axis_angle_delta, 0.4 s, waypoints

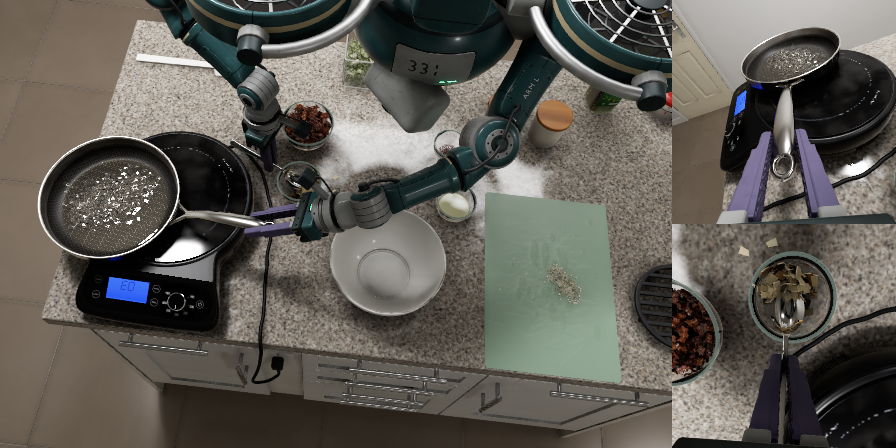R 145 -274 59, 4 5 -100, 94 -33 2, 6. L 332 -268 157, 1 -86 -51, -97 11 -20, 26. Camera 790 -113 1159, -43 -1 -90, -11 99 4

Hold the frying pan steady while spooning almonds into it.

right position: -0.4 -0.6 0.1; rotation: 0.91 -0.14 -0.39 6.6; gripper: 0.0
left position: 0.2 -0.1 0.0; rotation: -0.30 0.20 0.93 1.2; gripper: 0.0
